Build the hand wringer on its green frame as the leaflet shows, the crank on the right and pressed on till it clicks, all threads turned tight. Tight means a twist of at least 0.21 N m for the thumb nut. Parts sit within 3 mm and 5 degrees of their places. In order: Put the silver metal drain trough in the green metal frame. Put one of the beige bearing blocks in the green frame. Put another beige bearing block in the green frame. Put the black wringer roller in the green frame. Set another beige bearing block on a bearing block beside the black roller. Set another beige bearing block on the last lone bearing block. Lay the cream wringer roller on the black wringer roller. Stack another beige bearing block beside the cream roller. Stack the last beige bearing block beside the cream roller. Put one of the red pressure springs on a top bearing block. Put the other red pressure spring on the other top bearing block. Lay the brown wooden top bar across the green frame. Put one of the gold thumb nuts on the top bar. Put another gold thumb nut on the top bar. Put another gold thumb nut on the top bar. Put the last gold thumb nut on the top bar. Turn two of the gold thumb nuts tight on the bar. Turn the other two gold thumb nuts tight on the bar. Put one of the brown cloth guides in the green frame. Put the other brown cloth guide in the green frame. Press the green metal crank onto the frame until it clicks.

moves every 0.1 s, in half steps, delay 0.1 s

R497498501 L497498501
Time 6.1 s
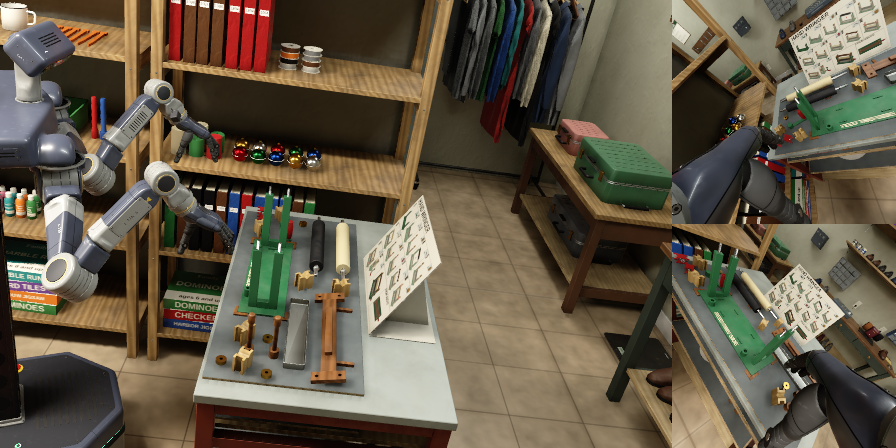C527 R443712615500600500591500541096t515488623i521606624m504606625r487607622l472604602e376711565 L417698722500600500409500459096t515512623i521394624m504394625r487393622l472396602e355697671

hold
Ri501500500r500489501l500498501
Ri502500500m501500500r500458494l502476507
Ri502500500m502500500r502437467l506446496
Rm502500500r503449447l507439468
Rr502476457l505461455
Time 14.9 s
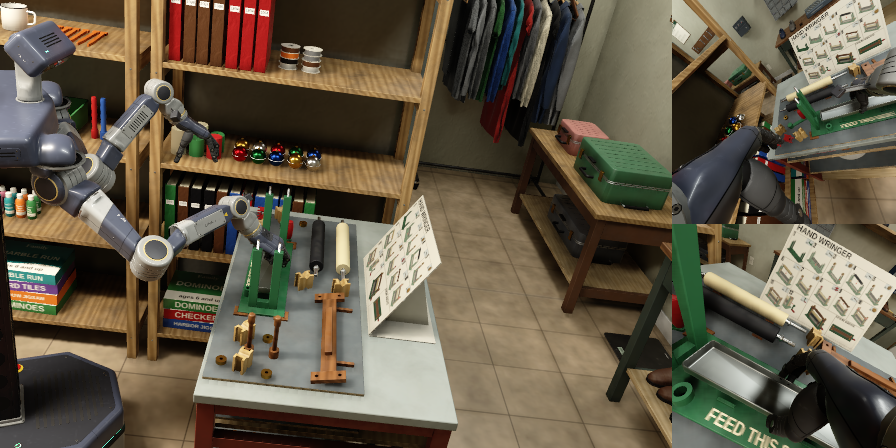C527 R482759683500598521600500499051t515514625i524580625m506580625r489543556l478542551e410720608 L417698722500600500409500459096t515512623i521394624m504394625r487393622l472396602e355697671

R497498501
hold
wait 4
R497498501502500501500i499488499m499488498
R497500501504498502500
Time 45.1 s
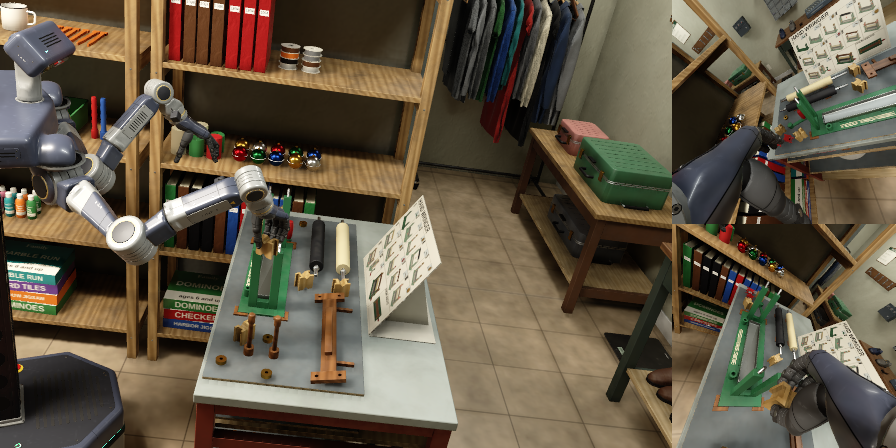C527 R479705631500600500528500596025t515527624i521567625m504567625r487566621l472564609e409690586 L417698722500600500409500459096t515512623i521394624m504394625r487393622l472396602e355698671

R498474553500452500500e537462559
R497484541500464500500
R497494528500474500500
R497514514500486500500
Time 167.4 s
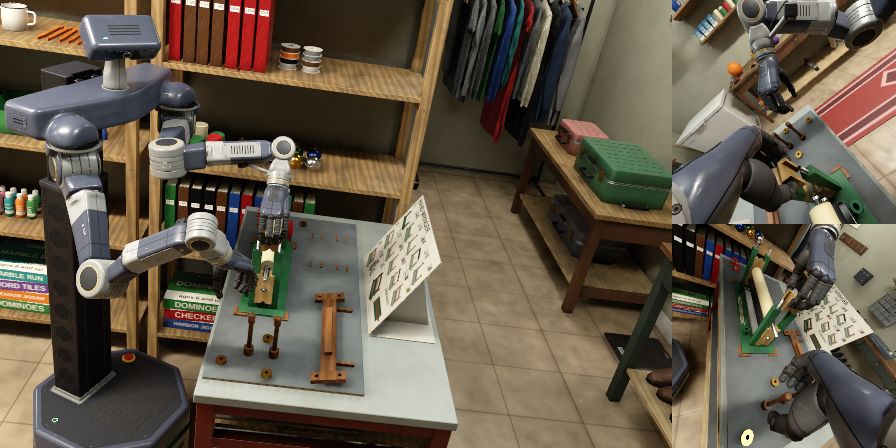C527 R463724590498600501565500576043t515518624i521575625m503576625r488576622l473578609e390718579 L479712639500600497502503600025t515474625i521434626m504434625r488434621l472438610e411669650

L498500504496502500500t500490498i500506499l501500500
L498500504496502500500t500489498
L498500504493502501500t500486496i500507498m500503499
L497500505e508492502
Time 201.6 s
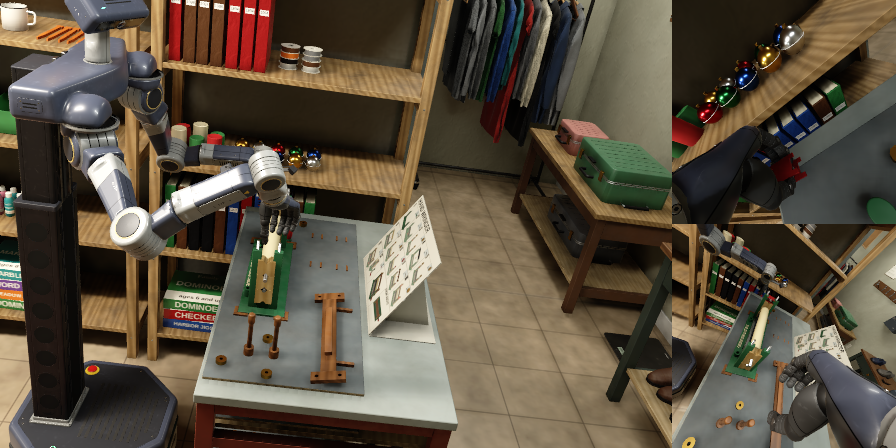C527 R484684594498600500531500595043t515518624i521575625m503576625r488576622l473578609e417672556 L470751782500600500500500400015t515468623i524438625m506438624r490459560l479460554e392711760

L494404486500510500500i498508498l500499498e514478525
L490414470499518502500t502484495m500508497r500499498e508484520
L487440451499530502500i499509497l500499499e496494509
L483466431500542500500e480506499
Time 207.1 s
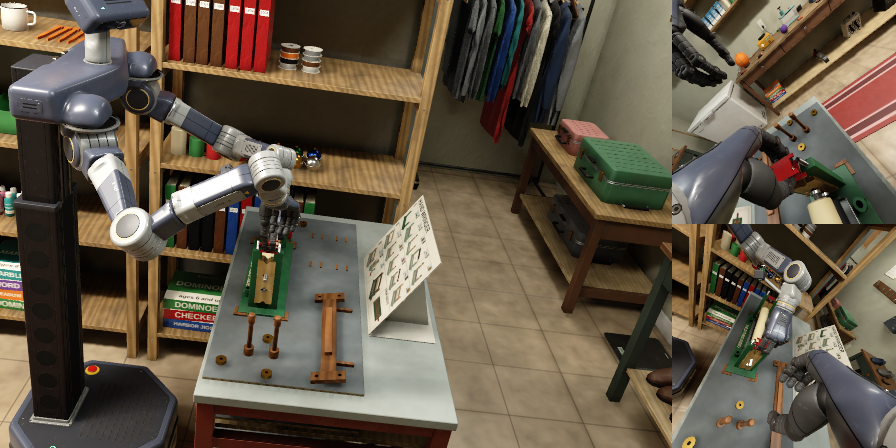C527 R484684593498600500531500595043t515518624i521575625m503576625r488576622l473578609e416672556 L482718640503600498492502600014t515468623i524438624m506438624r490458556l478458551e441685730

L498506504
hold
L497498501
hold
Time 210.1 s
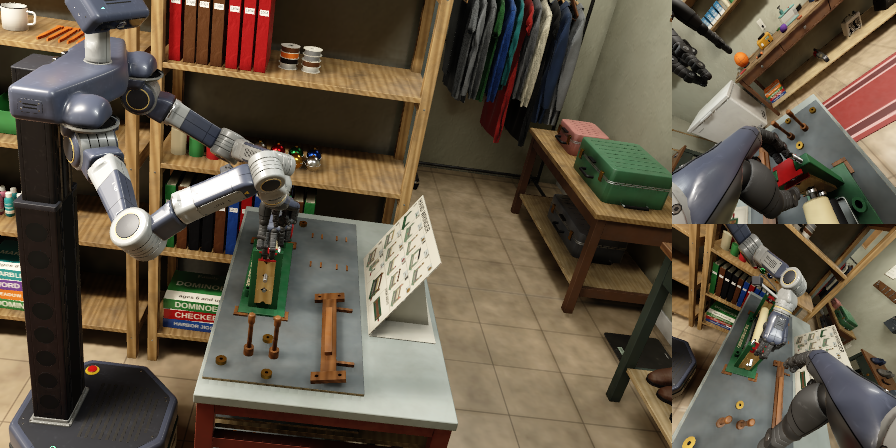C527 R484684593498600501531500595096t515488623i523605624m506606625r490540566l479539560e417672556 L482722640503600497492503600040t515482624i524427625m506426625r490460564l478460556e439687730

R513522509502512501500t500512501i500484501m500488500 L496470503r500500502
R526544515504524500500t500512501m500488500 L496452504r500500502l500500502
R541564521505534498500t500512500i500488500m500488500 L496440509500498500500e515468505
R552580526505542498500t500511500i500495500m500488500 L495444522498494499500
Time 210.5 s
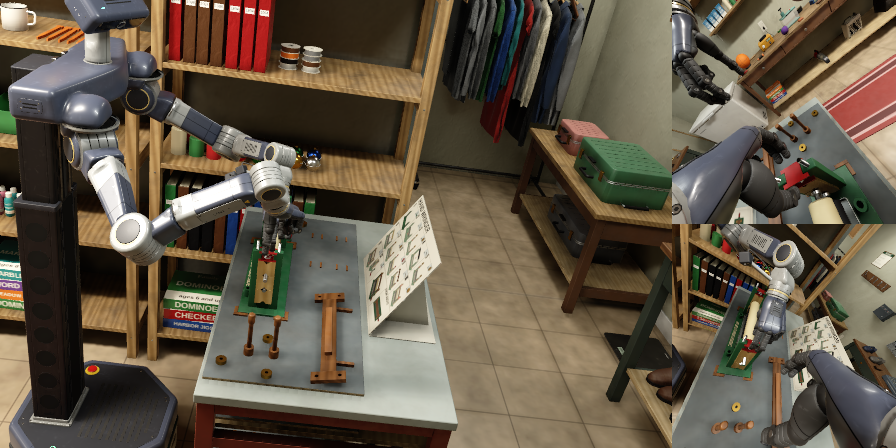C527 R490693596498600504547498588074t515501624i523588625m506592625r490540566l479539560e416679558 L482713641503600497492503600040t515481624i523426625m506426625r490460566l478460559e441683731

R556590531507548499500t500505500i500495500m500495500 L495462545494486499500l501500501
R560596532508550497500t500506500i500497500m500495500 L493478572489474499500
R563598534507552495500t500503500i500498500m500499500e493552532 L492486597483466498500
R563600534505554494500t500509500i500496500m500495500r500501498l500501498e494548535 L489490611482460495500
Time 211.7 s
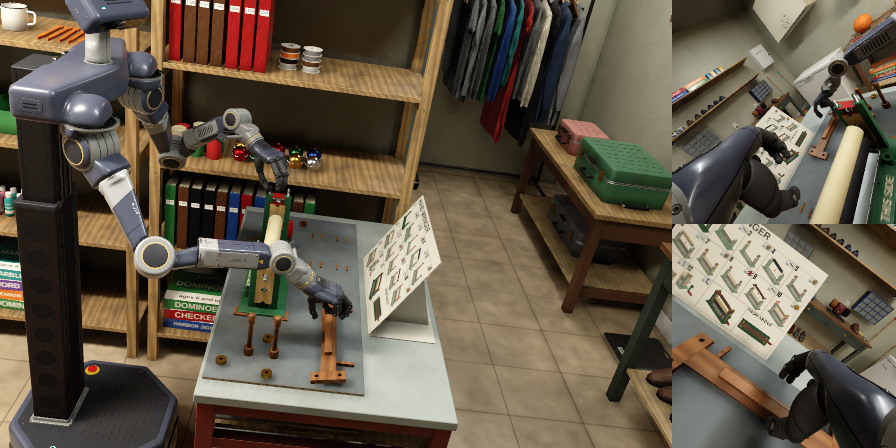C527 R529752614516598511599483503056t515512624i523582625m506582625r490540566l478539560e419703584 L478702708535591477425542551040t515481624i523426625m506426625r490460566l479460559e385714758

R505510503 L487494614492458485500
R500500500501502498500 L489496606493458483500
R499498497 L490496591496464487500
L493498572498472490500
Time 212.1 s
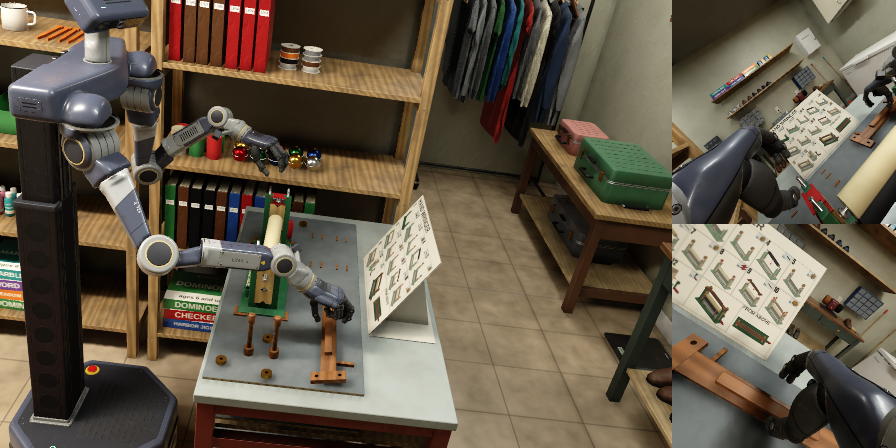C527 R529754615518598511598482500056t515512624i523582625m506582625r490540566l478539560e420703586 L476700734553584486419555522040t515481624i523426625m506426625r490460566l479460559e371722743

L495498551499480493500
L495498531498488495500
hold
L498500504
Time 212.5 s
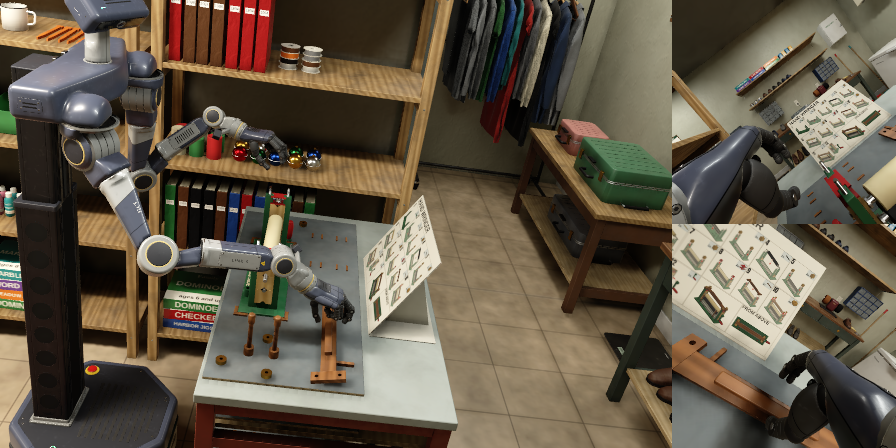C527 R530754615518598511598482500056t515512624i523582625m506582625r490540566l478539560e420703586 L476700740557582489420558515040t515481624i523426625m506426625r490460566l479460559e370724737

hold
hold
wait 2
L496500498
L497500496
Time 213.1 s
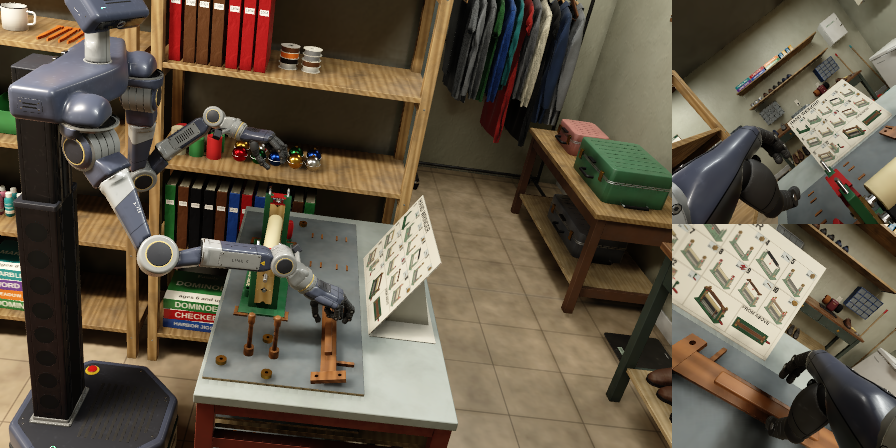C527 R530754615518598510598482500056t515512624i523582625m506582625r490540566l478539560e420703586 L476700740556582489420558515040t515481624i523426625m506426625r490460566l479460559e370724737

hold
hold
hold
R498514499
R499530497
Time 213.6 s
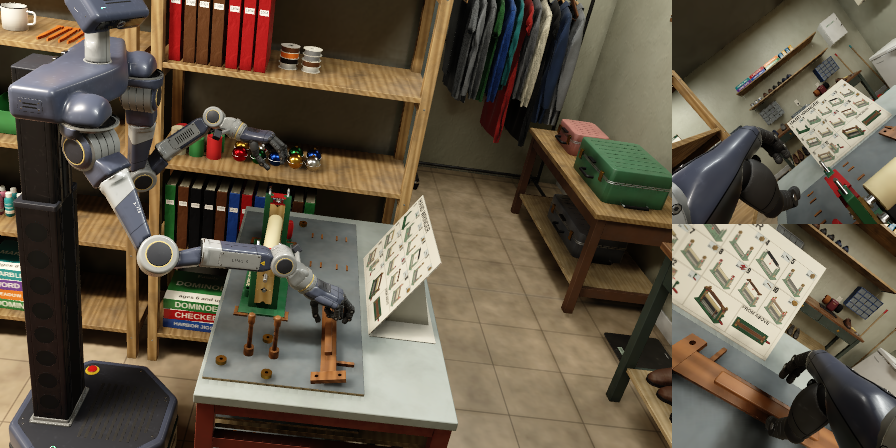C527 R530754615518598510598482500056t515512624i523582625m506582625r490540566l478539560e420703586 L476700740556582489420558515040t515481624i523426625m506426625r490460566l479460559e370724737

R498540499
R498542499
R498536499
R497526501t500505500i500496500m500496500
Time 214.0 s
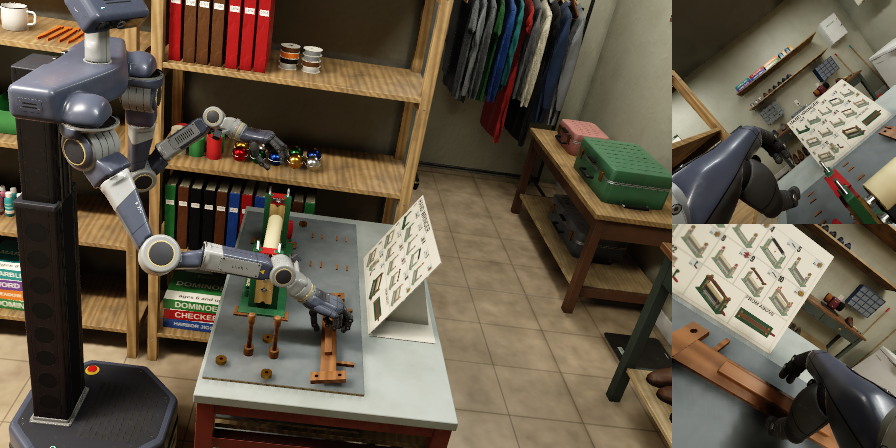C527 R530764614518598510598482500056t515512624i523582625m506582625r490540566l478539560e420704589 L476700740556582489420557515040t515481624i523426625m506426625r490460566l479460559e370724737

R497514501t500513500i500488500m500488500
Rm500488500
Rt500511500i500488500m500488500
Rt500499500i500499500m500499500
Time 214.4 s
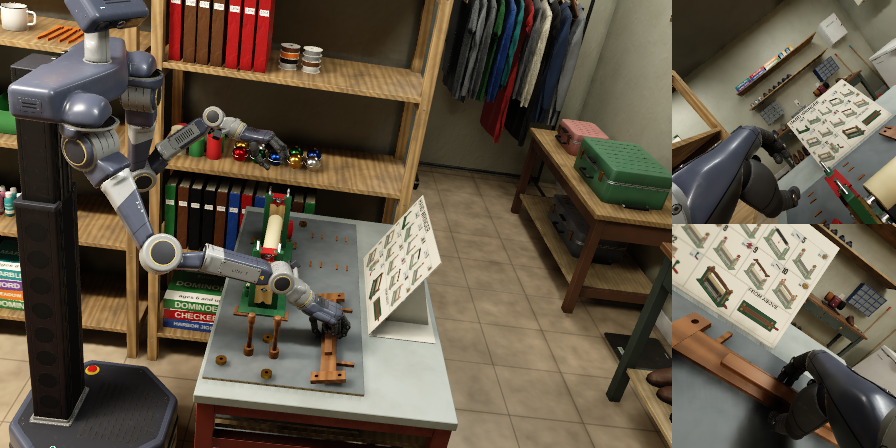C527 R530766614518598511598482500037t515520625i524572626m507572626r490540566l478539560e421704589 L476700740557582489420558515040t515481624i523426625m506426625r490460566l479460559e370724737

Rt501508498i500497499m500497498r500500499l501501499
Rt501518496i499493498m499494497r500500497l501500497
Rt502524493i499489497m499490496l501500497
R497494501t502522494r500500497l501500497
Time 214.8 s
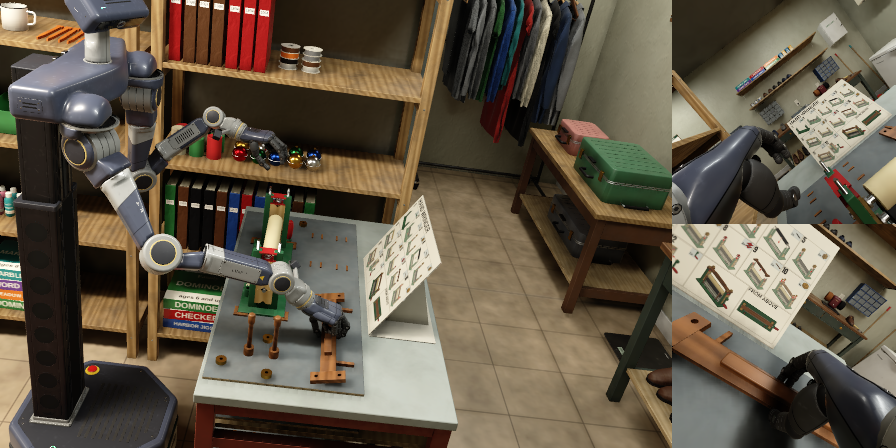C527 R530766614518598510598482500035t515522624i524572625m506572625r490540563l479539557e421704589 L476700740556582489420558515040t515481624i523426625m506426625r490460566l479460559e370724737

R498476499t502523494i499488497m500488497r500500497l501500497
R498452499
R498434499r500500497l500500498
R497422501e504486479
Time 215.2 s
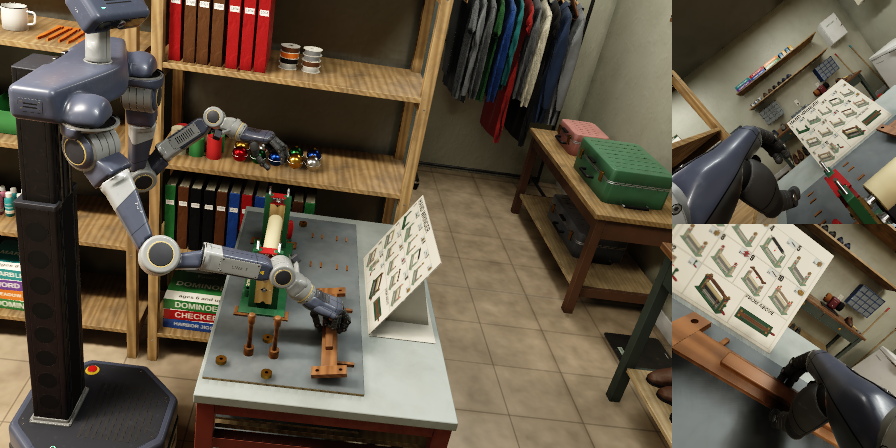C527 R530758614518598510598482500035t515522624i524571625m507571625r490540560l479539554e419704587 L476700740556582489420557515040t515481624i523426625m506426625r490460566l479460559e370724737

R497406501r500501497l500501498e508480475
R496394503
R492386512499500502500
R484384523r499501498l500501499
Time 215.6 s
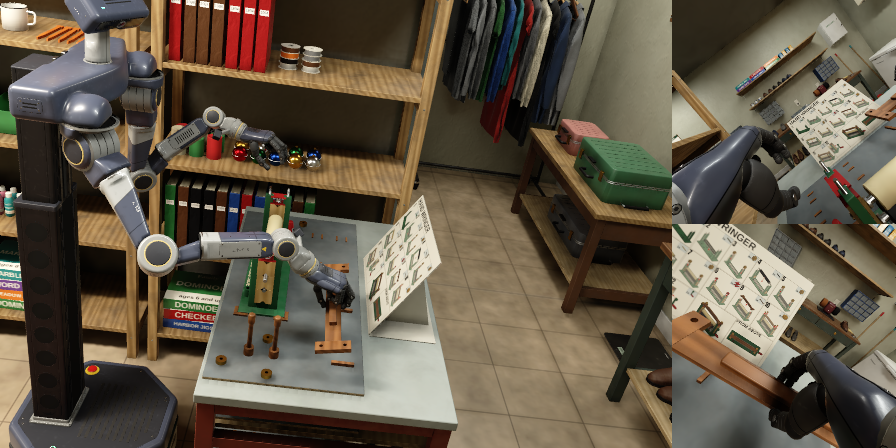C527 R529735615518598510598482500035t515522624i524571625m507571625r491541558l479540552e421700582 L476700740556582489420558515040t515481624i523426625m506426625r490460566l479460559e370724737

R467400548500500504500
R448424572501500507500e517484502
R436444591501500507500r500502499l500501499
R431458602500500509500
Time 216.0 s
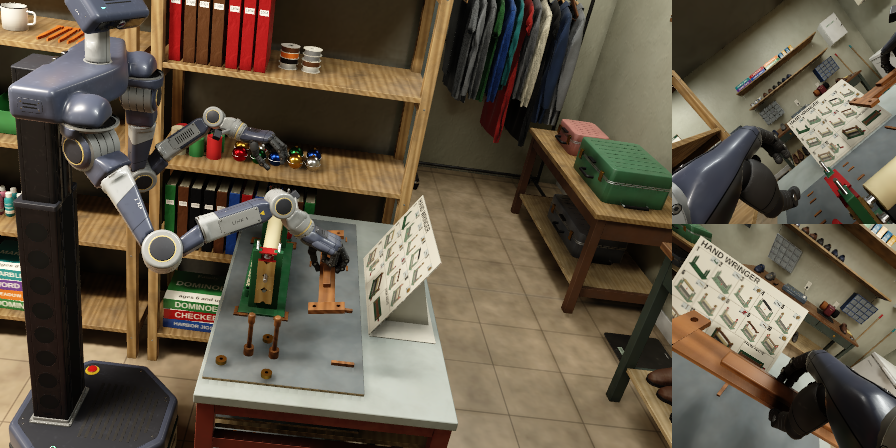C527 R517717632514599510599486499035t515522624i524571625m507571625r490542556l478541551e424698583 L476700740556582489420558515040t515481624i523426625m506426625r490460566l479460559e370724737

R429466605500498509500
R429466605500498509500e529490537
R426466606500500509500e532484543
R427466605500500509500e535480551
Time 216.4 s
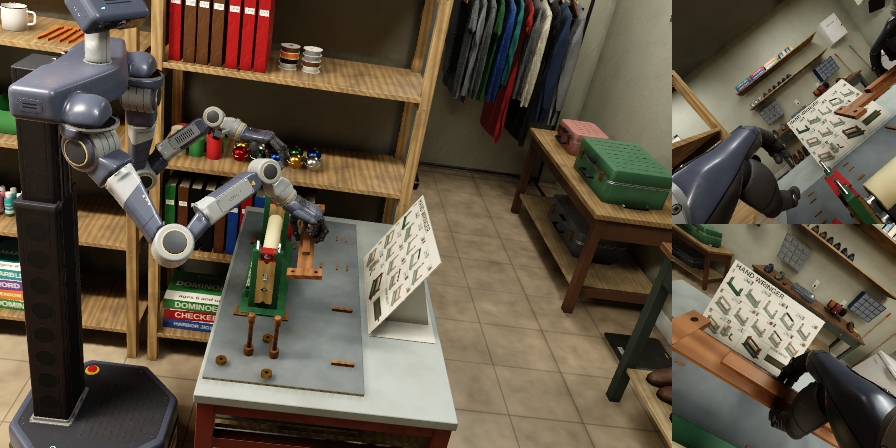C527 R501709656508599510600492499035t515522624i524571625m507571625r490543556l478542551e429696591 L476700740556582489420557515040t515481624i523426625m506426625r490460566l479460559e370724737

R428466603500500509500e537478561
R429466601500500509500e536476567
R437468589501500507500e530476564
R447474574500498504500e522478558
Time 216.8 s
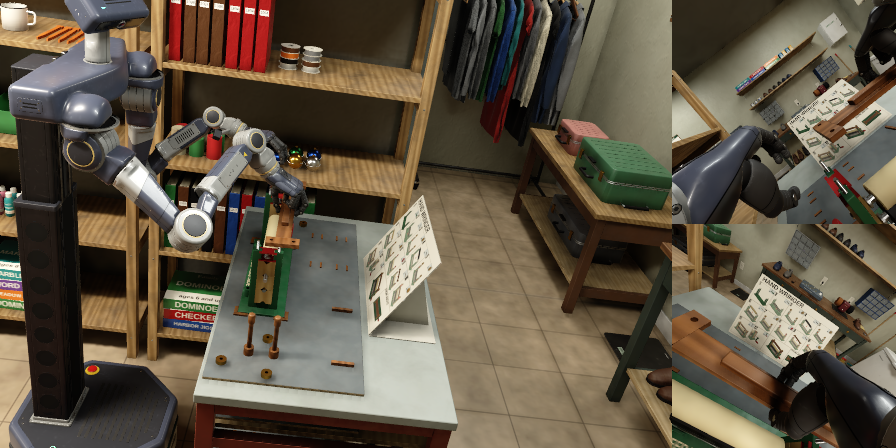C527 R488703675503599510600498499035t515522624i524571625m507571625r490543556l478542551e437691605 L476700740556582489420557515040t515481624i523426625m506426625r490460566l479460559e370724737

R461486554500498504500e513484545 L496498498
R474498534
R487520513
R495536502
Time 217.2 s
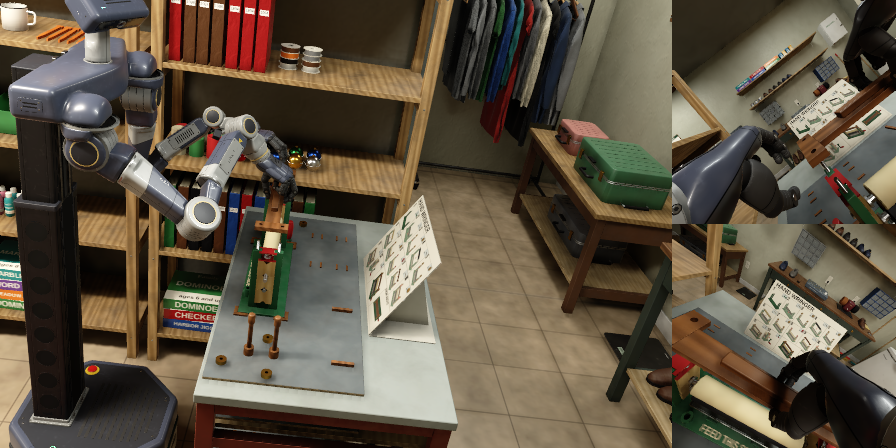C527 R482704684501599510600499500035t515522624i524571625m507571625r490543556l478542551e438690611 L476700740557582489420558515040t515481624i523426625m506426625r490460566l479460559e370724737

R497540496
R498532499
R498518499
hold
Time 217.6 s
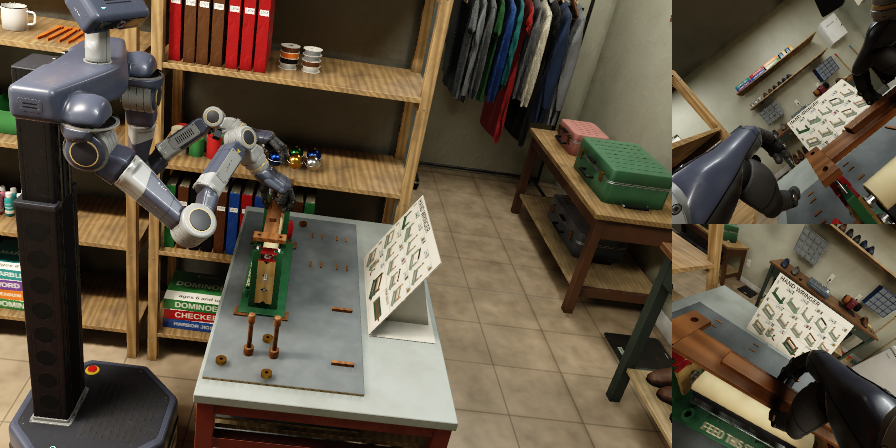C527 R482711684500599510600500500035t515522624i524571625m507571625r490543556l478542551e435694610 L476700740556582489420557515040t515481624i523426625m506426625r490460566l479460559e370724737

hold
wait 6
R497496496
hold
hold
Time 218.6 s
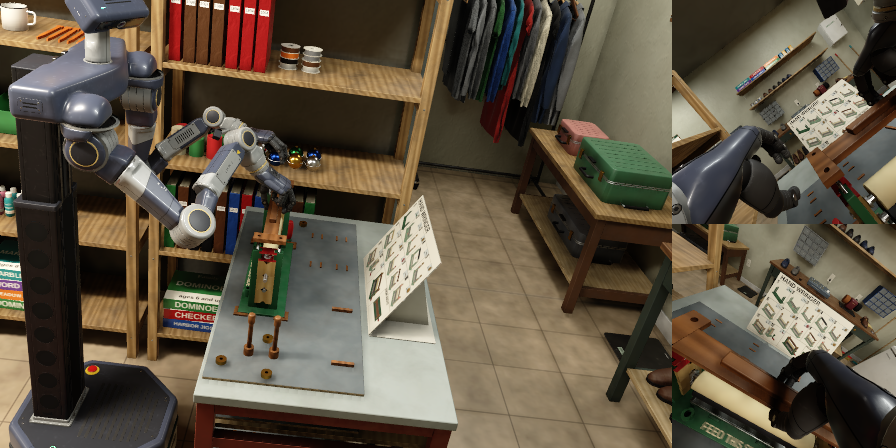C527 R482711683500599510600500500035t515522624i524571625m507571625r490543556l478542551e435694610 L476700740556582489420558515040t515481624i523426625m506426625r490460566l479460559e370724737

hold
R499498497499502502500
R502500496497502501500
R504502497497500501500
R502504496497500501500
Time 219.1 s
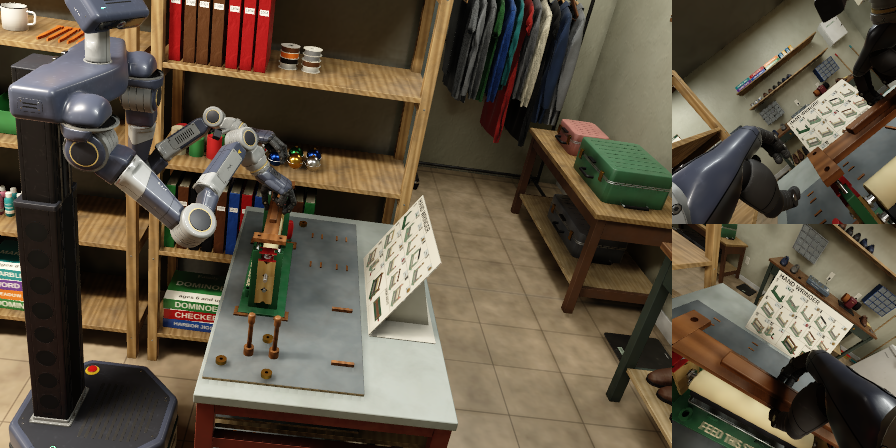C527 R483711683500600509600501499035t515522624i524571625m507571625r490543556l478542551e435694610 L476700740556582489420558515040t515481624i523426625m506426625r490460566l479460559e370724737

R499504497
R495504497
R492502498
R492500498
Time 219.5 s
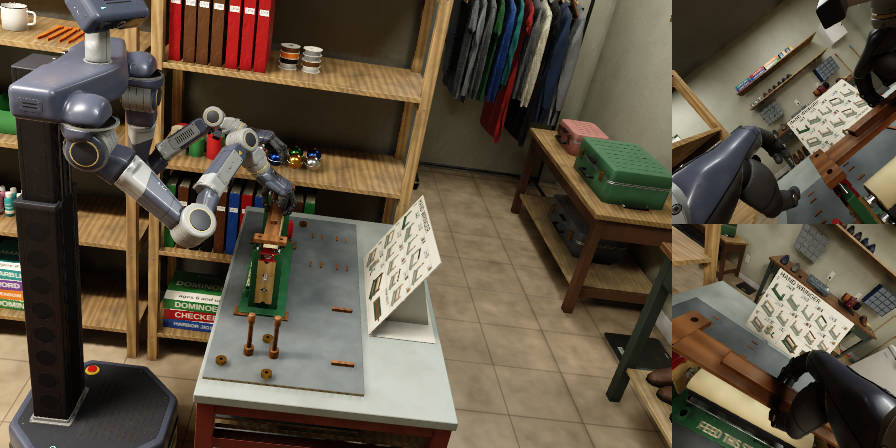C527 R483713683499600508600501499035t515522624i524571625m507571626r490543556l478542551e435694610 L476700740556582489420558515040t515481624i523426625m506426625r490460566l479460559e370724737

R495500497
R495502497
R496504498
R496504498
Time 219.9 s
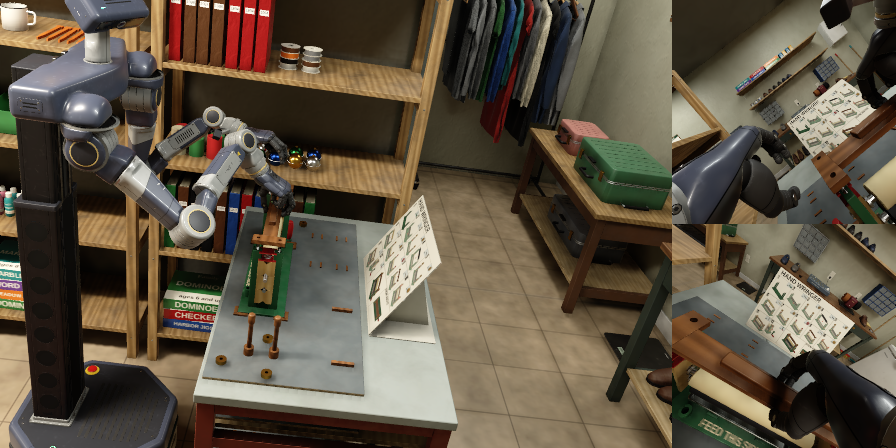C527 R482714683499600508600501499035t515522624i524571625m507571626r490543556l478542551e434695610 L476700740556582489420558515040t515481624i523426625m506426625r490460566l479460559e370724737

R496504498
R498506499
hold
R496500498
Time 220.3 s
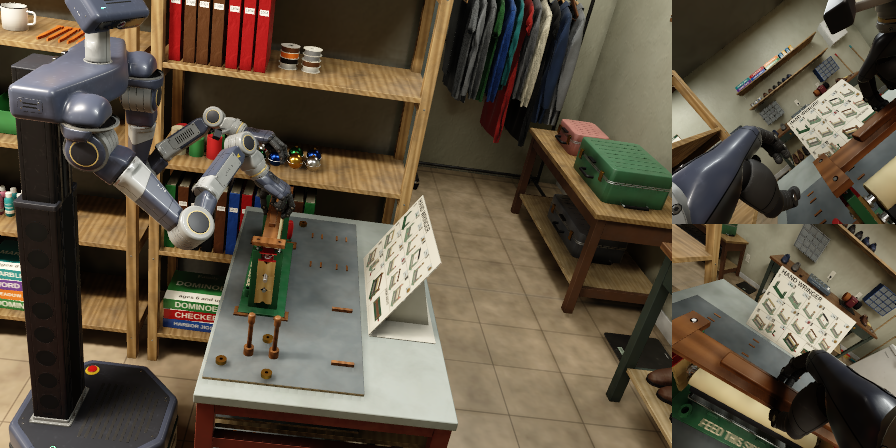C527 R482715683499600508600501499035t515522624i524571625m507571626r490543556l478542551e434696610 L476700740556582489420558515040t515481624i523426625m506426625r490460566l479460559e370724737

hold
hold
R497506496t503523494m499488495
R499514497e499502493
R499516497
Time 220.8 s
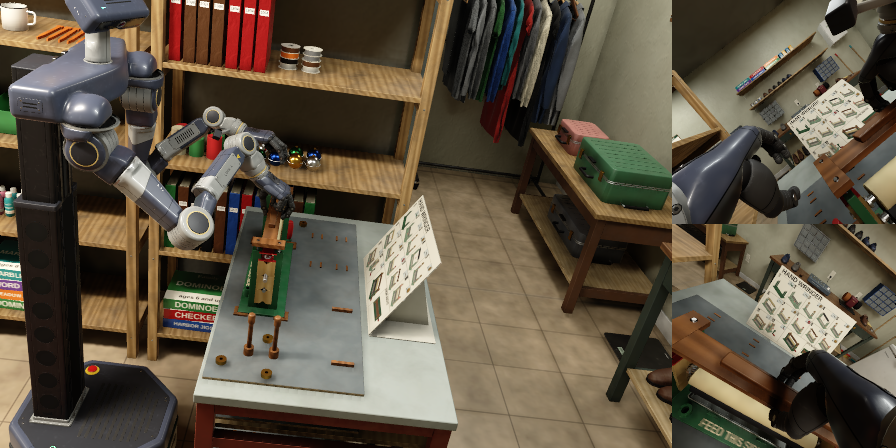C527 R482716683499600508600501499035t515522624i524571625m506571625r490543556l478542551e434696609 L476700740556582489420558515040t515481624i523426625m506426625r490460566l479460559e370724737

R499514497t502517496i499491498m500491497
R496508498t501506499i500497499m500497499
Rt500499500i500501500m500501500
Rt500498500i500502500m500502500
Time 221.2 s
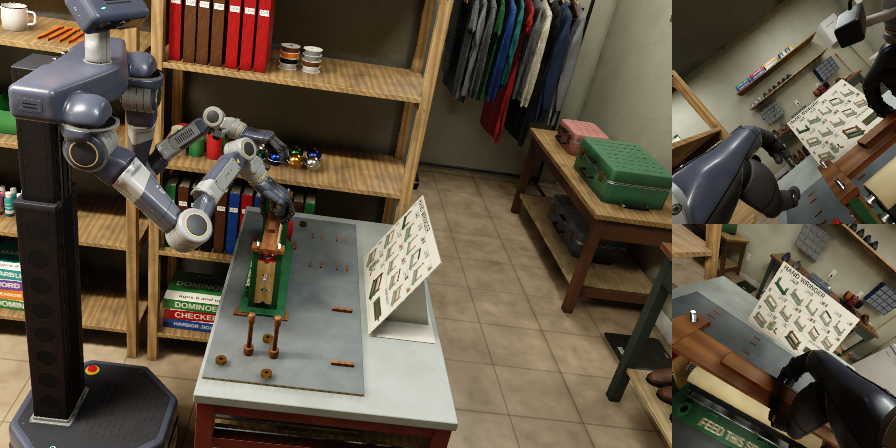C527 R482719683499600508600501499036t515521624i524572625m507572625r490543556l478542551e433697609 L476700740556582489420558515040t515481624i523426625m506426625r490460566l479460559e370724737

Rt500497500i500503500m500503500
R498498499500498500500t500496500i500504500m500504500
Rt500493500i500508500m500508500r500498504l500498504
Ri500506500l500499503
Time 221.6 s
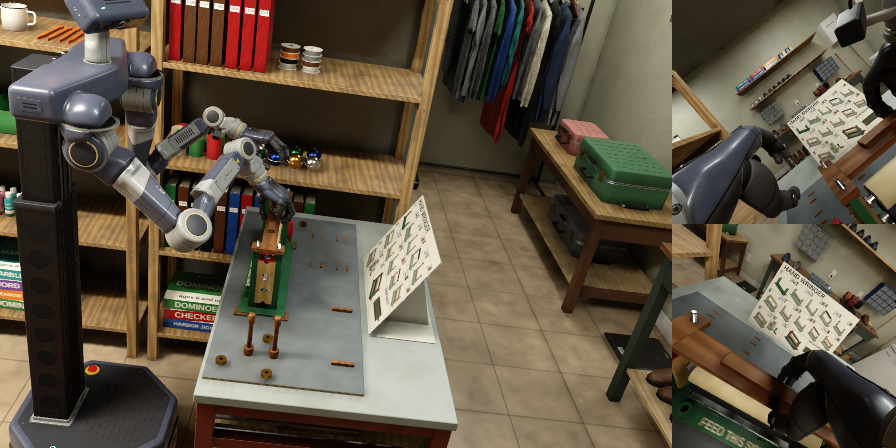C527 R482719683499600508600501500047t515516624i524577625m506577625r490543557l478541552e433697609 L476700740556582489420558515040t515481624i523426625m506426625r490460566l479460559e370724737

Rm500504500r500498507l501498506
Rt500499500r500500504
R497496496r500500504l500500503 L500500500
R497478496r500500502l500500502 L507514508502500505500
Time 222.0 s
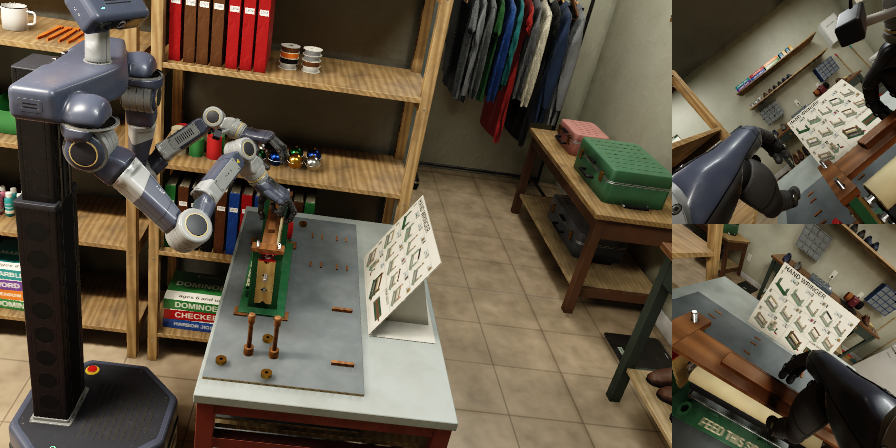C527 R482719683499600508600501500054t515512624i524581625m507581625r490541563l479539557e433697609 L476700740556582489420558515040t515481624i523426625m506426625r490460566l479460559e370724738

R498456495r500500502l500500502 L516532517504500511500
R497444487r500500502 L528550530504500515500
R498442477 L538564539504498522500
R498456450r500499501 L547578544504498527500
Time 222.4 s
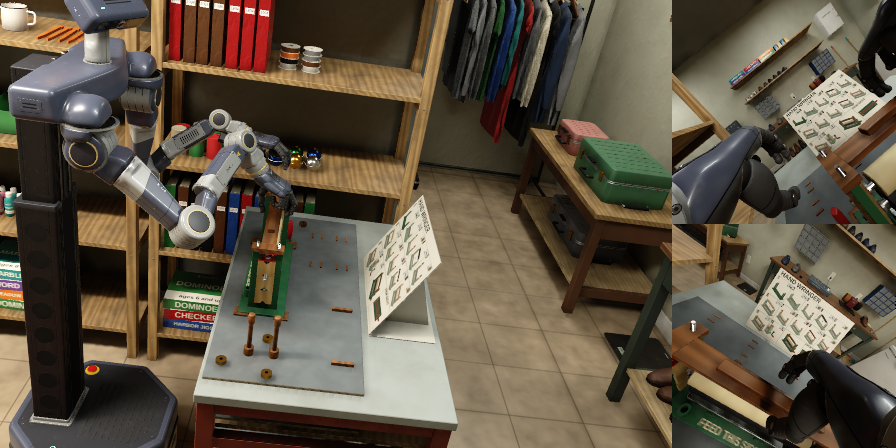C527 R482708680499600508600501500054t515512624i524581625m507581625r490541566l478539559e436693609 L482712747545589492413546516040t515481624i523426625m506426625r490460566l479460559e373721747

R497476425e490502448 L552586548506500528500
R497486411e482508437 L553588551506500528500
R496490415e478512442 L553588551506498528500
R497494434 L553590551508498529500
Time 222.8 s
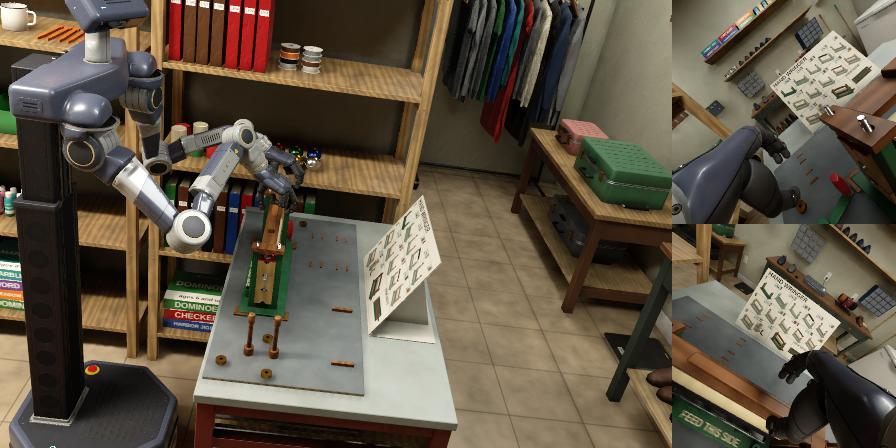C527 R482704665500600508600500500054t515512624i524581625m507581625r490540566l478539559e432695596 L492730757527596495405528517040t515481624i523426625m506426625r490460566l479460559e383713760

R497494456 L551588550506500528500
R497496479 L545578545505500525500
L537564539505498521500
L527546527504498515500
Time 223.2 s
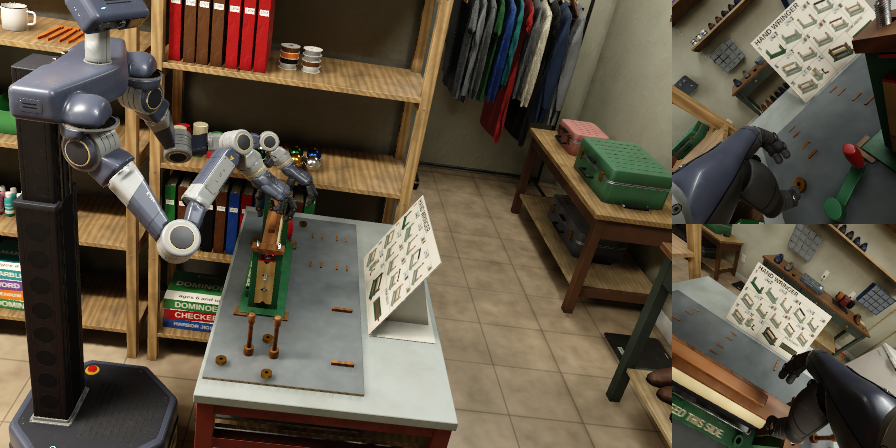C527 R482703657499600508600501500054t515512624i524581625m507581625r490540566l478539559e430696593 L503748768506600499402506518040t515481624i523426625m506426625r490460566l479460559e399704766

R497500496 L517528515503500508500
L505512507503500504500
hold
hold
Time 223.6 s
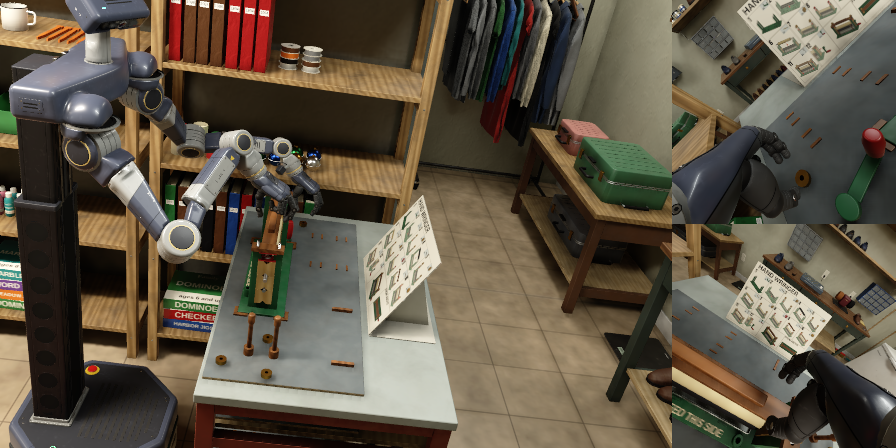C527 R482704657499600508600501500054t515512624i524581625m507581625r490540566l478539559e430696593 L506754772500600500402500517040t515481624i523426625m506426625r490460566l479460559e404702766

R498498499
hold
L499498497
hold
hold
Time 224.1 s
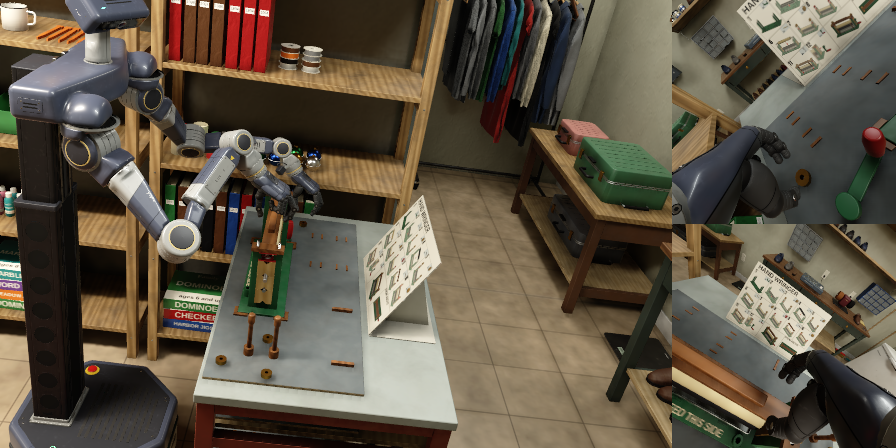C527 R482703657499600508600501500054t515512624i524581625m507581625r490540566l478539559e430696593 L506754771500600500402500517040t515481624i523426625m506426625r490460566l479460559e404702766

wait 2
L497514496
L496530496e503502495
L497540496e504502493
L498542499
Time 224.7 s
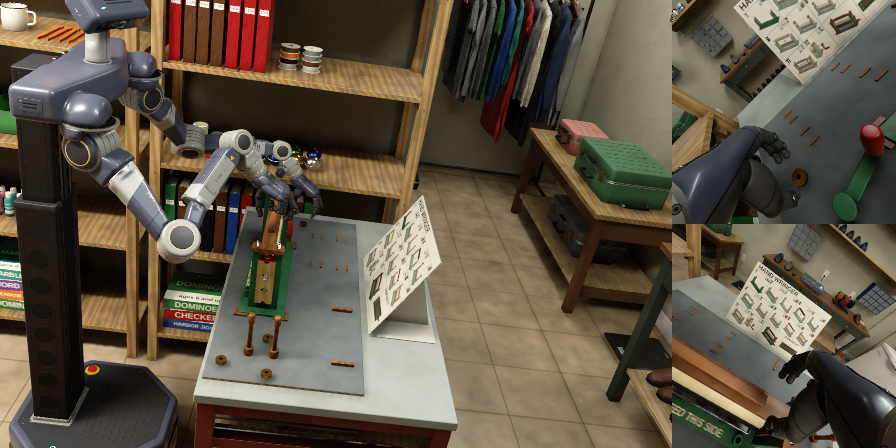C527 R482703657499600508600501500054t515512624i524581625m507581625r490540566l478539559e430696593 L506759771500600500402500517040t515481624i523426625m506426625r490460566l479460559e404702765

L496538498
L496526498t500497500i500503500m500503500
L496512498t500489500i500511500m500511500
Lm500511500
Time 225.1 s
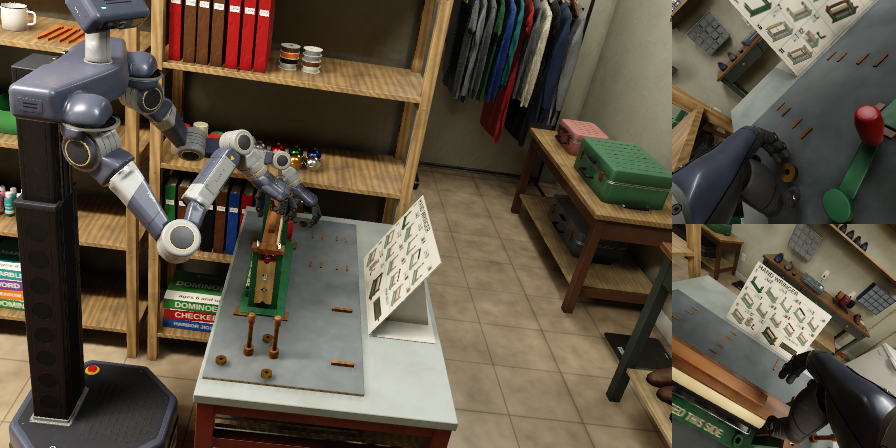C527 R482703657499600508600501500054t515512624i524581625m507581625r490540566l478539559e430696593 L505767771500600500402500518037t516480624i523427625m506428625r490460566l479460559e405704763

Lt500490500i500510500m500509500
Lt500501500i500504500
Lt500499499i500501499m500501499
Lt500493498i499502499m500503498r500500497l500500498
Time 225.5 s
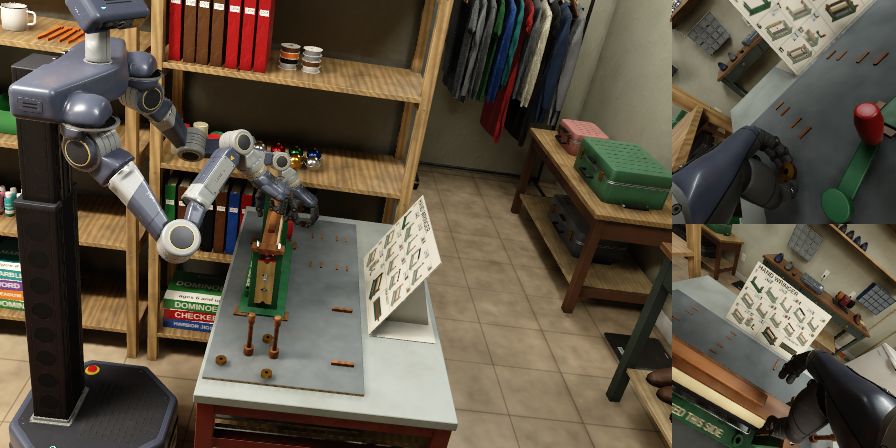C527 R482703657499600508600501500054t515512624i524581625m507581625r490540566l478539559e430696593 L505767771500600500402500517023t515475624i524437625m506437625r490460566l479460559e405704763

Lt501487497i499503499m500503498
L499494497r500500497l500500497
L499476497i500506498m500506498r500500497
L498456499t500494499i500505499m500505499l501500498
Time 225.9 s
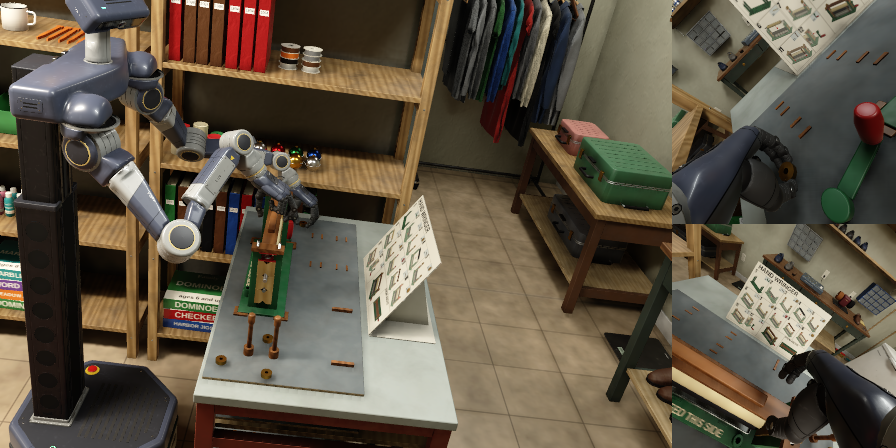C527 R482703657499600508600501500054t515512624i524581625m507581625r490540566l478539559e430696593 L506765771500600500402500517020t516471624i523436625m506436625r491460562l479460556e405703764

L498442499r500500497l501499498
L497434496m500504499r500500497l500499498
L496426494500502500500t501492498l500500498e498482521
L494422486500506500500r499499497l500500498e500478522
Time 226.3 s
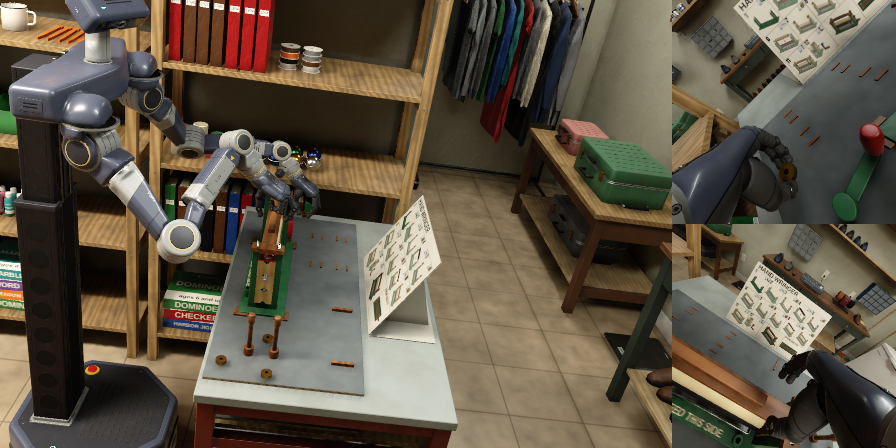C527 R482703657499600508600501500054t515512624i524581625m507581625r490540566l478539559e430696593 L505753771500600500402500518021t515473624i524437625m506437625r491460559l479459554e403701767

L487424464500516500500
L479428440500526500500
L472424426500532500500r500499499l500499498
L470420418499538502500t500490497m500504498
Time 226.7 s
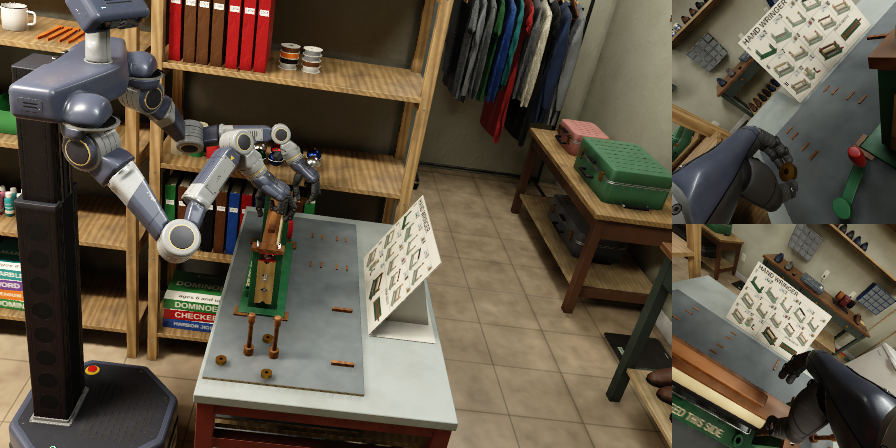C527 R482703657499600508600501500054t515512624i524581625m507581625r490540566l478539559e430696593 L502737762501600501405500532021t516472624i524436625m506437625r490459557l479459552e402699770

L467420414499540502500t501489497i499505498m500505498r500499499e514478512
L468420412500538500500i499506498r500499499e521474513
L470422413499538502500r500498499e527472509
L472424419497536501500e534470504
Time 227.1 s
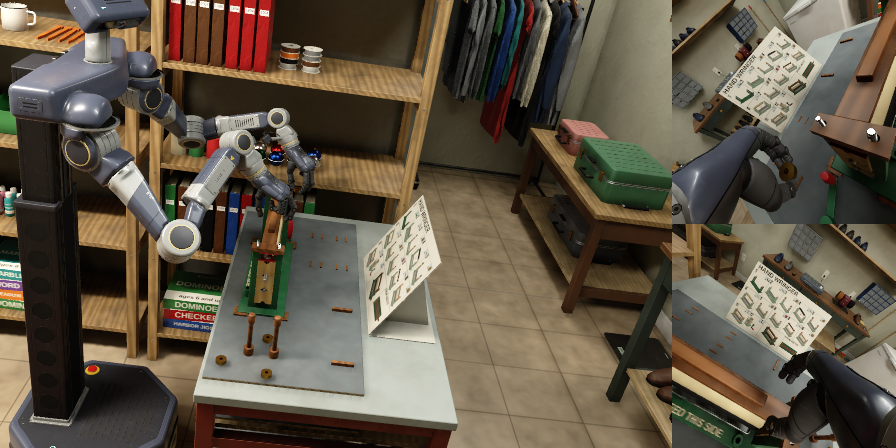C527 R482703657499600508600501500054t515512624i524581625m507581625r490540566l478539559e430696593 L495719743501600501418500558020t516472624i524436625m507437625r490458556l478459551e405694773

L475434429497532501500e531472500
L480450443500526500500e530476499
L485472459500518500500t500491498i499505499
L489492472500512500500t500493499i499504499m499504499
